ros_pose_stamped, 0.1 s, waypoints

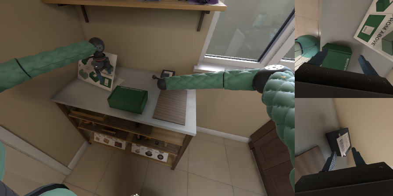R 972 -24 105, 91 -12 -39, 38 -5 92, 48. L 785 403 202, 0 0 -100, 99 -14 0, 96. Base. Camera 147 16 671, 70 10 -70, 15 -99 0
right_pose: {position: {x: 0.9724, y: -0.0237, z: 0.1051}, orientation: {x: 0.625, y: 0.550, z: 0.366, w: 0.415}}
right_gripper: {position: 0.0478}
left_pose: {position: {x: 0.7852, y: 0.4027, z: 0.2020}, orientation: {x: -0.755, y: -0.656, z: -0.002, w: 0.000}}
left_gripper: {position: 0.0957}
base: {forward: 0.0000, left: 0.0000, turn_left: 0.000}

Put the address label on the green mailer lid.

right_pose: {position: {x: 1.0016, y: -0.0272, z: 0.0908}, orientation: {x: 0.626, y: 0.550, z: 0.366, w: 0.415}}
left_pose: {position: {x: 0.7854, y: 0.4026, z: 0.2019}, orientation: {x: -0.755, y: -0.656, z: -0.001, w: 0.000}}
base: {forward: 0.0001, left: -0.0001, turn_left: 0.000}
